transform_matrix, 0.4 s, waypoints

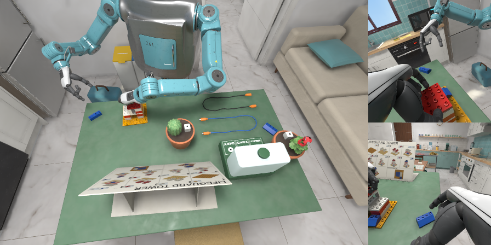R 452 -285 110, -6 61 -79, 99 11 1, 53, tips 15 1 125, 15 93 126, 6 44 74. L 449 -34 101, -36 -15 -92, -38 92 0, 35, tips 16 -13 114, 16 -80 115, 7 -45 63. Base. Camera 892 322 756, -51 -11 -85, -24 97 1
right matrix: -0.094 0.994 -0.060 0.452 0.782 0.111 0.613 -0.285 0.616 0.011 -0.787 0.110; gripper: 0.053; thumb: 0.015 0.001 0.125; index: 0.015 0.093 0.126; middle: 0.006 0.044 0.074
left matrix: -0.854 -0.380 -0.355 0.449 -0.350 0.925 -0.150 -0.034 0.386 -0.004 -0.923 0.101; gripper: 0.035; thumb: 0.016 -0.013 0.114; index: 0.016 -0.080 0.115; middle: 0.007 -0.045 0.063
base: 0.000 0.000 0.000

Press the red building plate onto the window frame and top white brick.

right matrix: -0.094 0.994 -0.060 0.453 0.782 0.111 0.614 -0.285 0.617 0.010 -0.787 0.110; thumb: 0.016 0.000 0.125
left matrix: -0.843 -0.385 -0.376 0.449 -0.376 0.921 -0.099 -0.033 0.385 0.058 -0.921 0.082; gripper: 0.020; thumb: 0.017 -0.038 0.108; index: 0.018 -0.056 0.107
